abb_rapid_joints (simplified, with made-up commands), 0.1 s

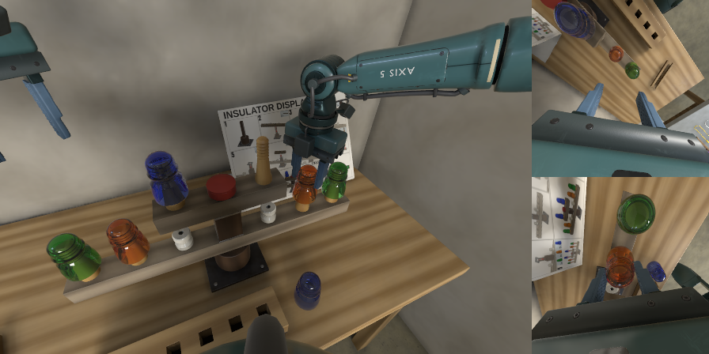R joints 116 20 -120 85 -62 73 94, 504 -91 208, -1 2 -100, -65 -76 -1, 48. L joints 127 63 -93 107 116 -113 -78, 368 300 383, 0 0 -100, -80 60 0, 59. Torso joints 357. Base. Head 0 40. Camera 114 0 534, 77 0 -64, 0 -100 0
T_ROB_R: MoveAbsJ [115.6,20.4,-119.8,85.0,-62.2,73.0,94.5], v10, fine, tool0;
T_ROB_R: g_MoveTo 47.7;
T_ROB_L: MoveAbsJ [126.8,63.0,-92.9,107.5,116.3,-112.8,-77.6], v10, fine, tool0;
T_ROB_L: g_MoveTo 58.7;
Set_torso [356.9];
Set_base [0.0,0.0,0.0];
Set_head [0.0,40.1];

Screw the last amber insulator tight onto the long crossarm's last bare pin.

T_ROB_R: MoveAbsJ [117.8,19.5,-123.5,85.4,-59.5,69.7,119.2], v150, fine, tool0;
T_ROB_R: g_MoveTo 39.6;
T_ROB_L: MoveAbsJ [126.8,62.9,-93.0,107.4,116.3,-112.8,-77.6], v10, fine, tool0;
Set_head [0.2,40.2];
